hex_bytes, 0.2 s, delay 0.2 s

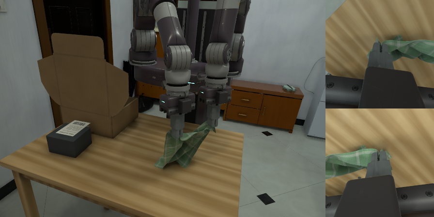R 57 335 579, 5 100 -8, -85 0 -53, 2. L 180 333 652, 3 99 -10, -93 -1 -37, 2. Base. Camera 510, 2 41 91, 100 -4 0

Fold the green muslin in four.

7BB8BE7197C184E981F408B68C97397DA857940F65800800800
